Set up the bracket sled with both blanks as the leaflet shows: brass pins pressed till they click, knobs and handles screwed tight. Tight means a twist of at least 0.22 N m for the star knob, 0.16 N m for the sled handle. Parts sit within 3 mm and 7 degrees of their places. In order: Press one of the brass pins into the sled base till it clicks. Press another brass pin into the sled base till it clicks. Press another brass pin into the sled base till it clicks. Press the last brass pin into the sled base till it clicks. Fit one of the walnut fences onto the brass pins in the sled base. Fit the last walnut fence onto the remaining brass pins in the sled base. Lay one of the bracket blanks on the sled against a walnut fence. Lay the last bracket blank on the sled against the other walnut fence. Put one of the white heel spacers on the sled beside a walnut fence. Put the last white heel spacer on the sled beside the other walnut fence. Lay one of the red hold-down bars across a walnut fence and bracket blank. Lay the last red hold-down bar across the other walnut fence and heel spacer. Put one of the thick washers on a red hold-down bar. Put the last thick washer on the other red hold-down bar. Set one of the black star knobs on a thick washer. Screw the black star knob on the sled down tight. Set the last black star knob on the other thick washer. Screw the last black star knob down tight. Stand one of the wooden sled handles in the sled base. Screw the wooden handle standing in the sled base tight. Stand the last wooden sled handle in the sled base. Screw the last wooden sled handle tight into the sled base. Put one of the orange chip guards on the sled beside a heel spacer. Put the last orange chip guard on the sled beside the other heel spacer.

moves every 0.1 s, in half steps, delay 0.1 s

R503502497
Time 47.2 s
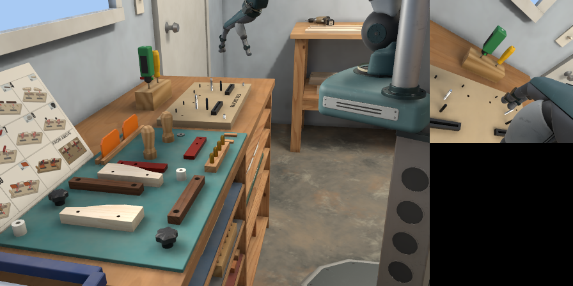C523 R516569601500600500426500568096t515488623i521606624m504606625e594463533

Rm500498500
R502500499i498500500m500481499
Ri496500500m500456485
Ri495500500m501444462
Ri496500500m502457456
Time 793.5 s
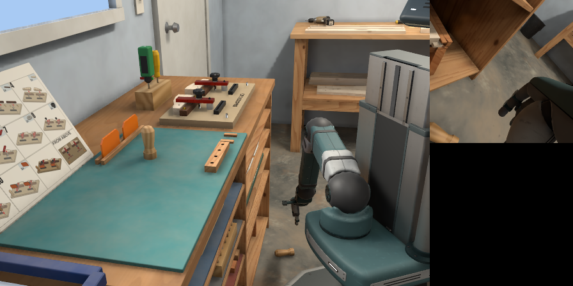C523 R584770650500600500501500600034t515513624i515580625m507544574e589638582

R510538499e502540499
R510544499e502544499
R510546499e502546501
R510536499e502538501
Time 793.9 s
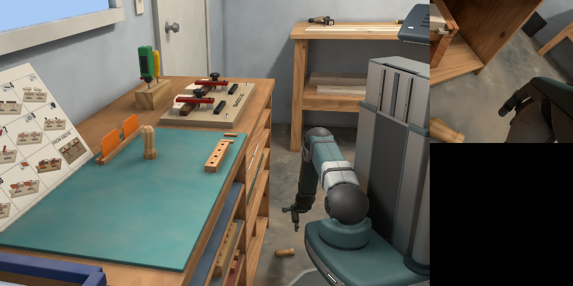C523 R584779650500600500500500600034t515513624i515580625m507544574e589646582

R511532501e504534499
R511538501e504540499
R510546499e502544499
R510540499e502540499
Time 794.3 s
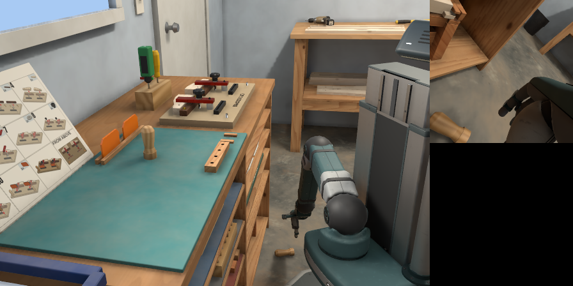C523 R584788650500600500501500600034t515513624i515580625m507544574e589655582

R508528500e504530499
R508514500
hold
hold
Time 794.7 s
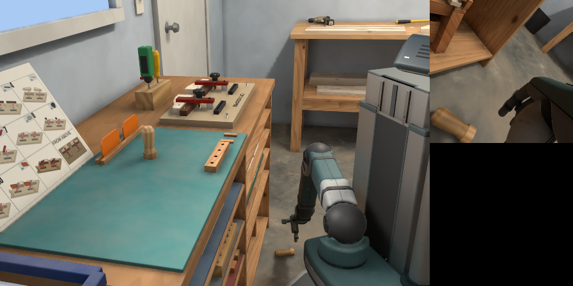C523 R584792650500600500500500600034t515513624i515580625m507544574e589661581

hold
R510502499
hold
R501516502500496500500
R488536508499492498500
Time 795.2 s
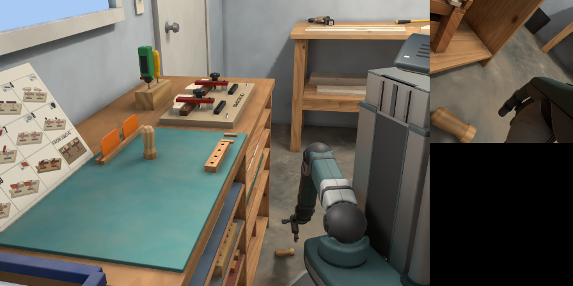C523 R584792650500600500500500600034t515513624i515580625m507544574e589661582

R480546510499490498500
R477546508502490499500
R477544508502490499500
R479542508500492500500
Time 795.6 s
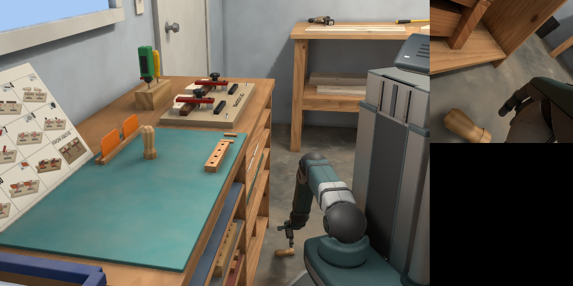C523 R578802652502600500493500600034t515513624i515580625m507544574e585670582

R483538507500492500500
R489530505502492499500
R495518504
hold
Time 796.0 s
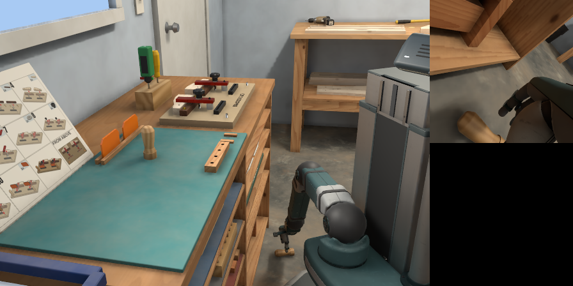C523 R573809653504600500488500599034t515513624i515580625m507544574e583679582

R506502500
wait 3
R506502500
R504502499
R504502499
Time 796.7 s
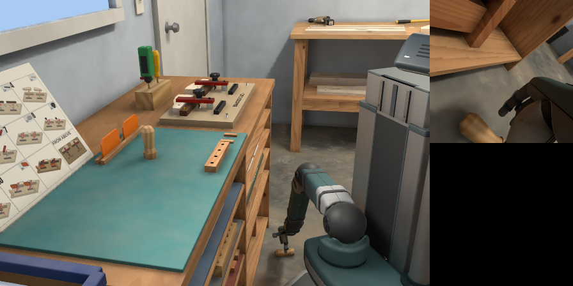C523 R572810653503600501488500599034t515513624i515580625m507544574e582680582

hold
R506500500
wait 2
R509522502
R509540502499500502500
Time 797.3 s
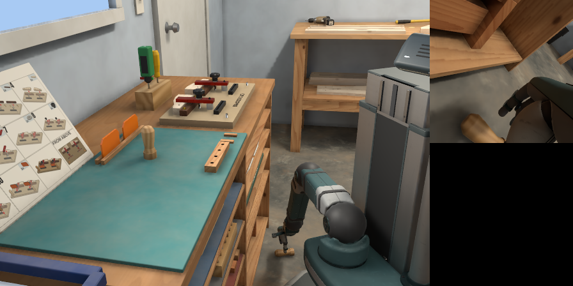C523 R572810653503600501488500599034t515513624i515580625m507544574e582680582

R509544502
R509536504501500502500
R509522502
hold
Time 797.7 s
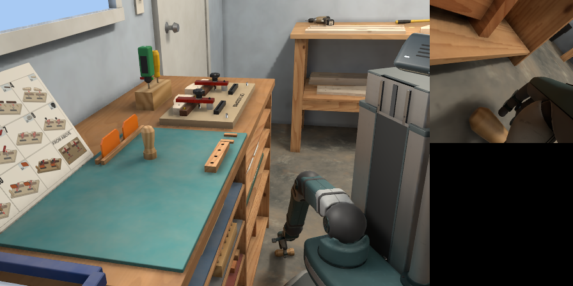C523 R572818653503600500489501599034t515513624i515580625m507544574e582689581

hold
Rt500505500i500495500
hold
Rt500505500i500495500
Rt500504500i500495500
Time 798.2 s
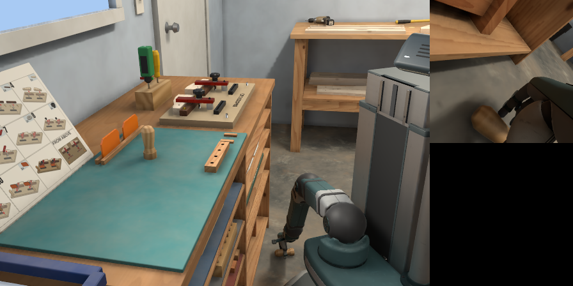C523 R572819654503600500489500599029t515516624i515577625m507544574e582690581

Rt500503500i500495500
Rt500503500i500495500
Rt500503500i500495500
Rt500503500i500495500
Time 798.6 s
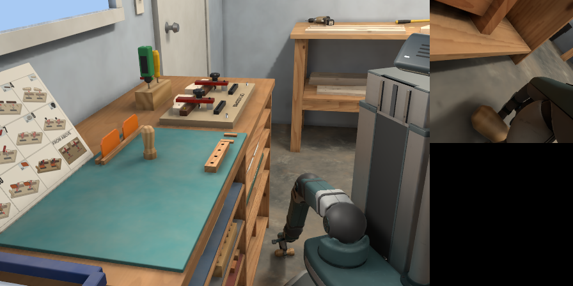C523 R572819654503600500489500599023t515520624i515571625m507543574e582690581

Rt500504500i500495500
Ri500495500
Rt500504500i500494500
Rt500501500i500497499
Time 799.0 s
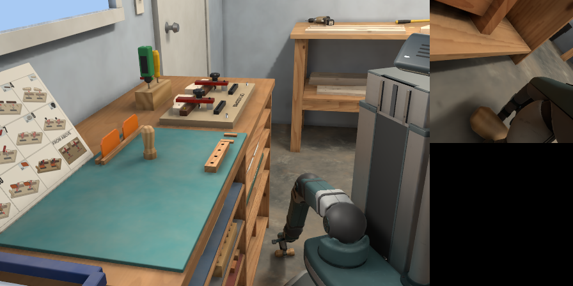C523 R572819654503600500489500599017t515523624i515566626m507543574e582690581

Rt500508498i501491497m500500498
Rt501515497i502485495m500500497
Rt501517496i502484495
Rt502518496i503484495m500500497
Rm500500497
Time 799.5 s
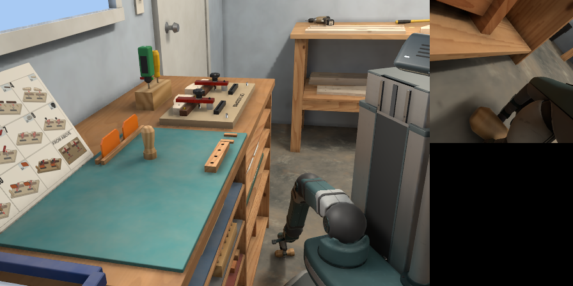C523 R572819654503600500489500599015t515524624i515564625m507544571e582690581

Rm500500497
Rm500500497
R508498500
R508484500m500500497
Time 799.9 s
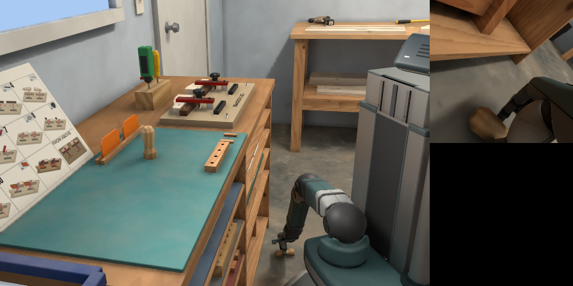C523 R572819653503600500489500599015t515524624i516564625m507544567e582690581

R511468501
R516456500501502502500m500500497
R524454495499504502500
R532456495499506502500
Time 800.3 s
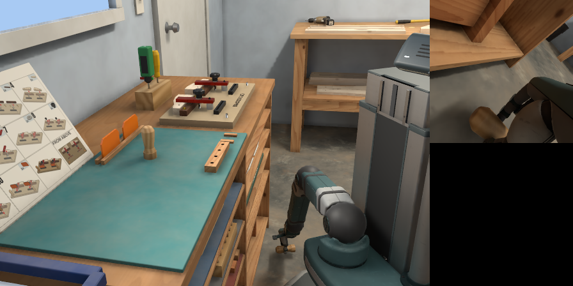C523 R573812653503600500490500599015t515524624i516564625m507544564e582683582

R538458494499508504500m500501499
R539460491501510504500
R539462491501508504500
R537468492499506502500
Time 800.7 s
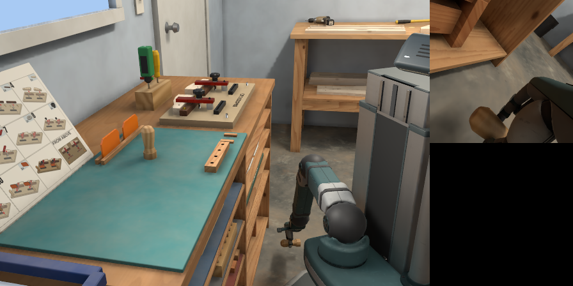C523 R578803652501600501496500600015t515524624i516564625m507545563e585672582

R533472493499506502500
R524486495
R515496500
hold
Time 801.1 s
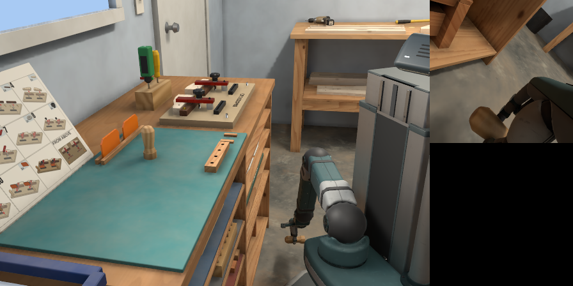C523 R583797650500600500500500600015t515524624i516564625m507545563e588666582

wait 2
R508498500
R508492500
R508484500e504484499
R510476499e504478501
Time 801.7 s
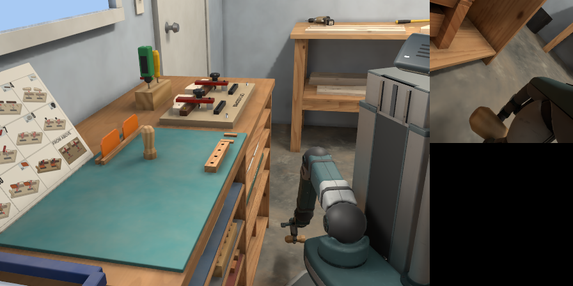C523 R583796650500600500500500600015t515524624i516564625m507545563e588665582

R510470499e504472501
R508468500e502468501
R509462502e502462501
R511454501e504456501
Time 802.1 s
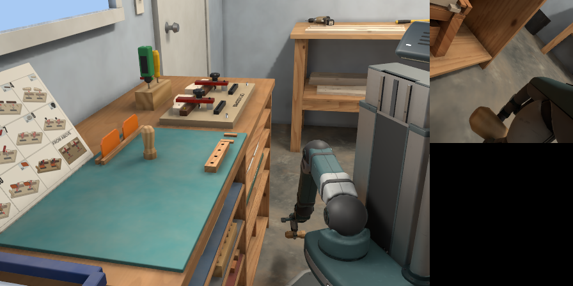C523 R583789650500600500500500600015t515524624i516564625m507545563e588659582

R510450499e504452499
R508454500e502456499
R508458500e502458499
R510458499e502458501
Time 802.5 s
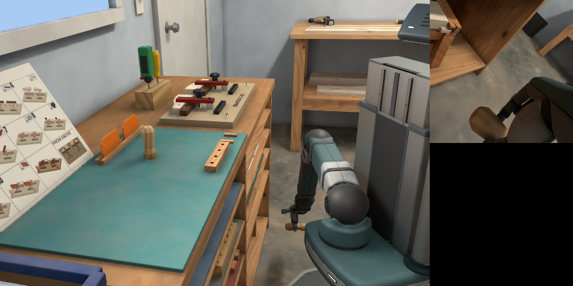C523 R583779650500600500500500600015t515524624i516564625m507545563e588648582

R510456499e504456499
R510464499e502464501
R510462499e502462501
R510458499e502458501
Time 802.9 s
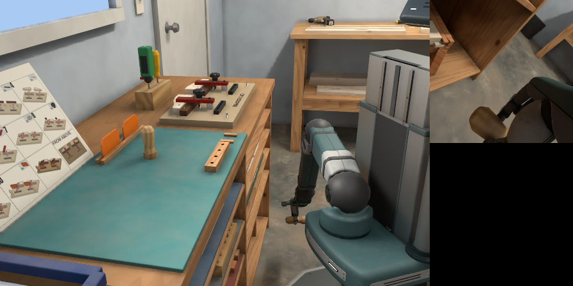C523 R583770650500600500500500600015t515524624i516564625m507545563e588639582

R510456499e502458499
R510464499e502464499
R511468501e502470501
R511464501t503518495e502464501
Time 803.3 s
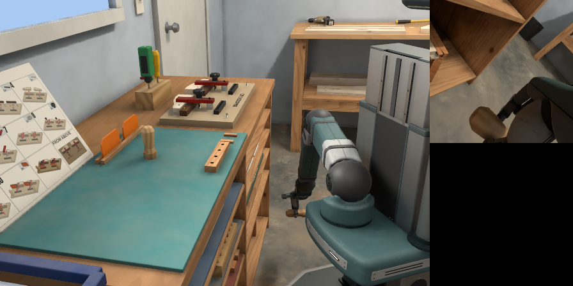C523 R583761650500600500500500600015t515524624i516564625m507545563e588630582

R512456499e502458501
R512454499e502456499
R510462499e502462499
R510466499e502466501
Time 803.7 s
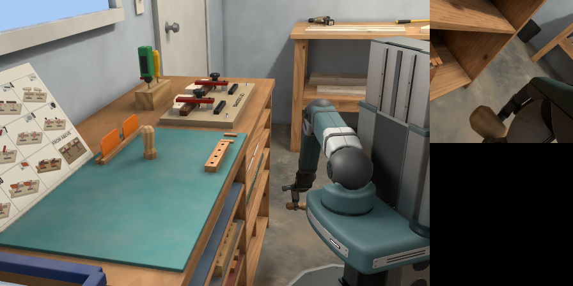C523 R583751650500600500500500600015t516525624i516564625m507545563e588621582

R511458501e502460501
R513454501e502456499
R512460499e502462499
R512472499e502472501
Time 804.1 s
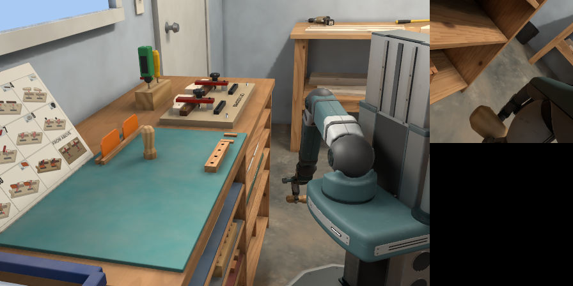C523 R583743650500600500500500600015t517525624i516564625m507545563e588612582

R511466501e502468501
R511458501e502460499
R512462499e502464499
R512470499e502470501
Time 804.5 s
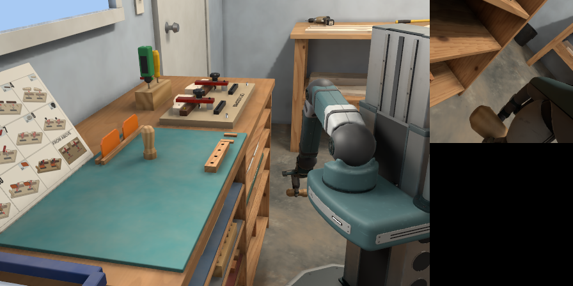C523 R583735650500600500500500600015t517525624i516564625m507545563e588603582

R512464499e502466501
R512458499e500458500
R512458499e502458499
R513460501e502462499
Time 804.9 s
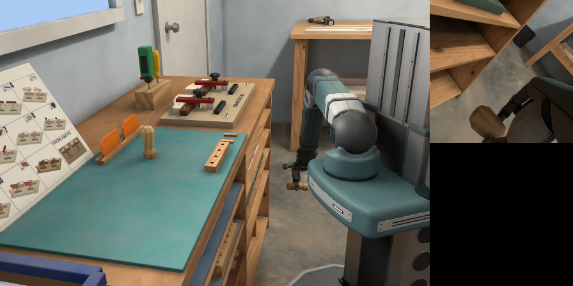C523 R583726650500600500500500600015t517525624i516564625m507545563e588595582

R513466501e502468499
R512472499e502474501
R512466499t501517495e502468501
R513460501e502460499
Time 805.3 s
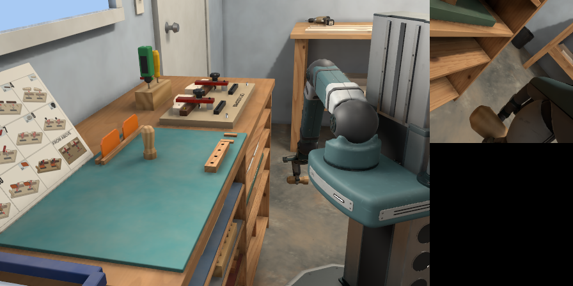C523 R583718650500600500500500600015t517525624i516564625m507545563e588588582

R513460501e502462499
R512466499e500466500
R512464499e502464499
R513464501e502464499
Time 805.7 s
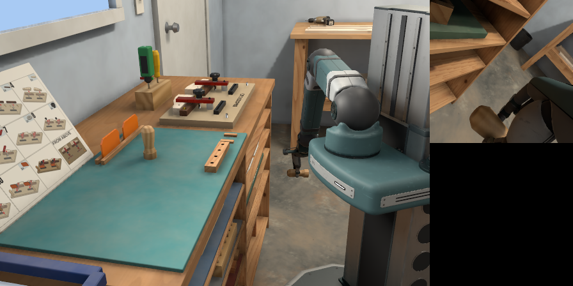C523 R582710650500600500500500600015t516525624i516564625m507545563e588579582

R515464500e502466501
R514464498e502466501
R514468498e501468502
R512474499e501476502
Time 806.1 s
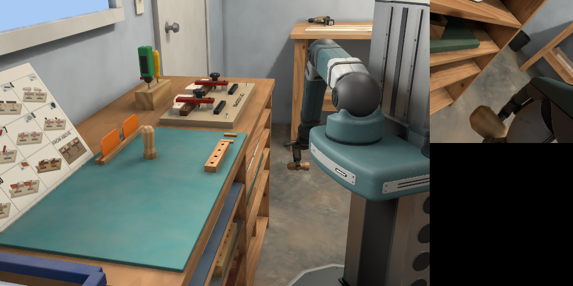C523 R582702650500600500500500600015t516525624i516564625m507545563e588571582

R513480501e500480500
R515486500
R515490500
hold
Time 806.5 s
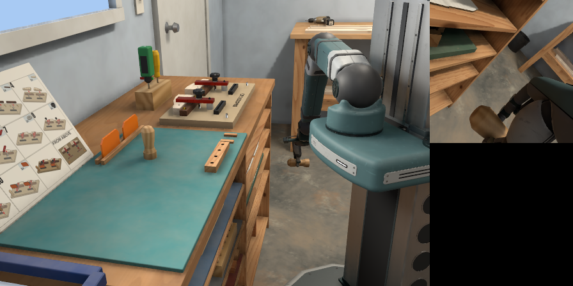C523 R582698650500600500500500600015t516525624i516564625m507545563e588566582

hold
hold
R514496498e501498502
R514486498t500517495
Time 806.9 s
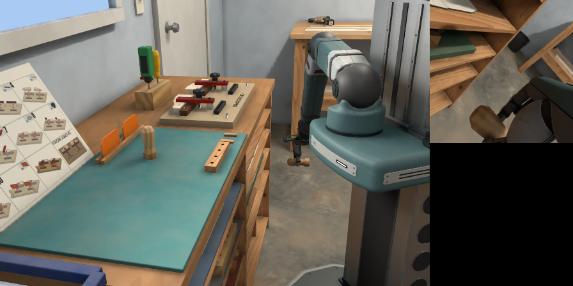C523 R582697650500600500500500600015t516525624i516564625m507545563e588566582

R513474501e500476500
R513460501e500462500
R515448500e502450499
R514452498e502454499
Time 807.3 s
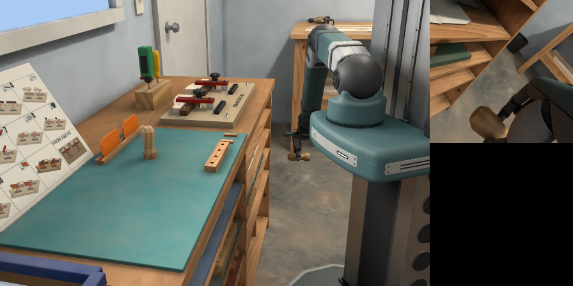C523 R582690650500600500500500600015t515525624i516564625m507545563e588560582

R514458498e500460500
R514462498e500464500
R515464500e500466500
R514466498e500468500
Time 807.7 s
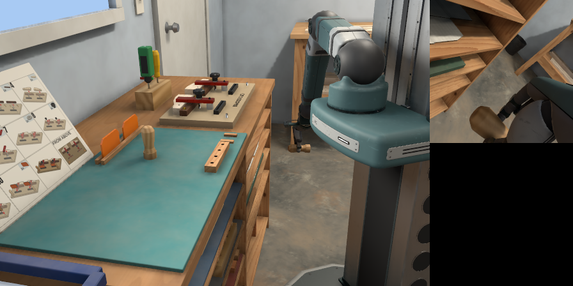C523 R582681650500600500500500600015t515525624i516564625m507545563e588550582

R514466498e500468500
R515470500e501472502
R515466500e501468502
R515462500e501464502
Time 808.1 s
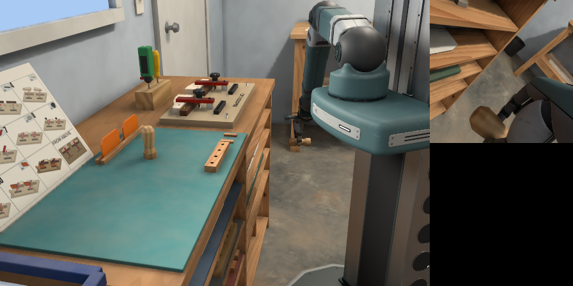C523 R582673650500600500500500600015t515525624i516564625m507545563e588543582

R514468498e501470502
R516482498
hold
R515498500
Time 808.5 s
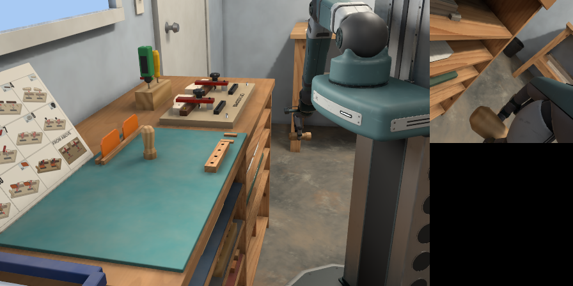C523 R582668650500600500500500600015t515525624i516564625m507545563e589536582

hold
hold
hold
R516464498
R516428500
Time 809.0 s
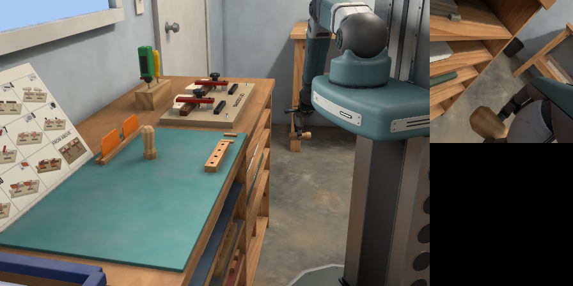C523 R582668650500600500500500600015t515525624i516564625m507545563e588536582

R515406500
R514398498
R516394500
R516394500
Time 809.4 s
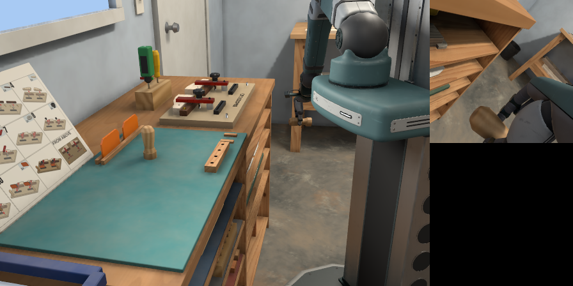C523 R582649650500600501500499600015t515525624i516564625m507545563e589519578

R516396500
R516394500499500502500
R516394500
R516394498
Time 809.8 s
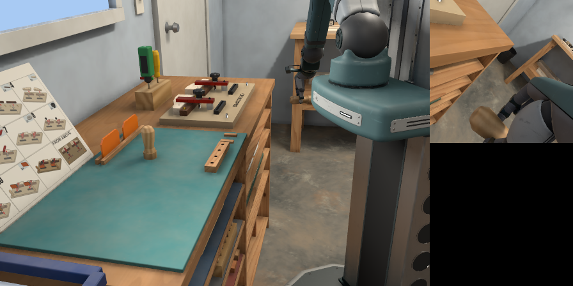C523 R582625650500600501501499600015t515525624i516564625m507545563e589501570

R514394498
R512398499501500504500
R497404497507506510500
R481414491513512517500
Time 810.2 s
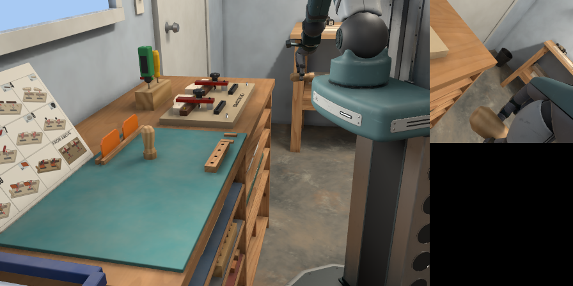C523 R582605650500600501501499600015t515525624i516564625m507545563e589486559

R471438485519514522500
R467464484520514526500
R465484485518514528500t503517496
R464494483518512528500
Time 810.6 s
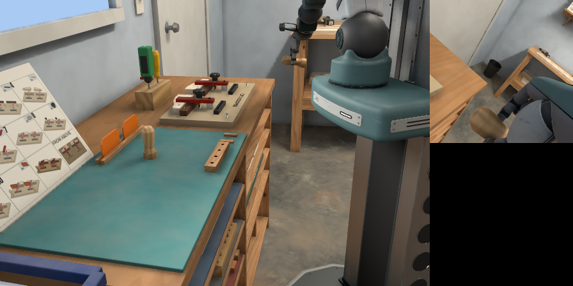C523 R571588648485598515513487598015t515525624i516564625m507545563e586478549

R464498481519510530500
R465500481519510532500
R465502481517510533500
R467502480515508533500
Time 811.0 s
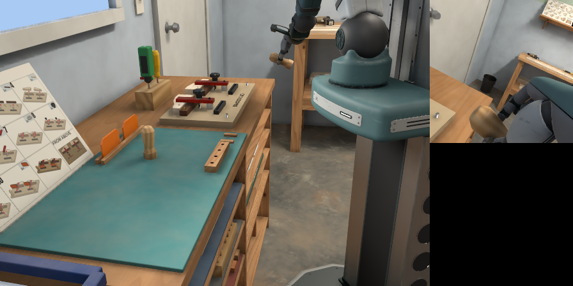C523 R559586645467589531526477594015t517525624i516564625m507545563e582477548

R467502480515506533500
R467502480514504534500
R467504478514504534500
R469504478514502536500
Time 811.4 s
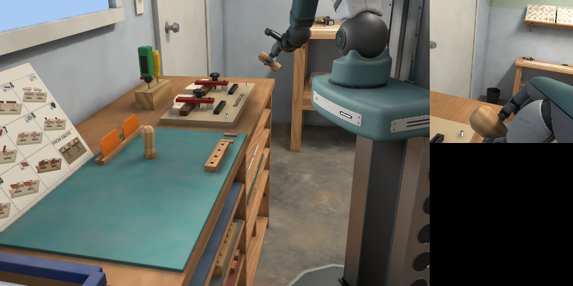C523 R549586641451577542536474590015t517525624i516564625m507545563e578479550

R471504479512500536500
R471504479510500535500t501517495
R471504477510498535500
R471504477510496537500
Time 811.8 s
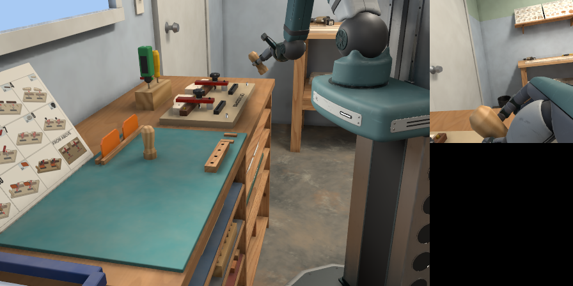C523 R538586636433555550545477586015t517525624i516564625m507545563e573484554

R471504477508496537500
R471504477508494535500
R471506477508494535500
R473510477506492538500
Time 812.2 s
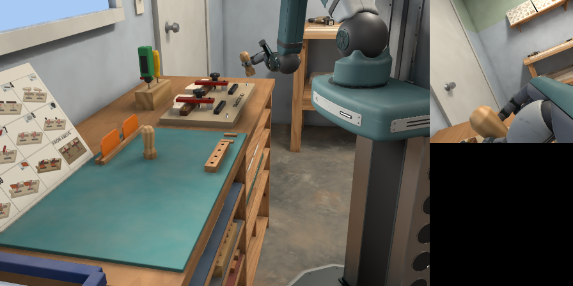C523 R528586630420532551549483586015t516525624i516564625m507545563e567491559

R473514477506492536500
R475522478505490534500
R481538483504492528500
R489552489502494520500
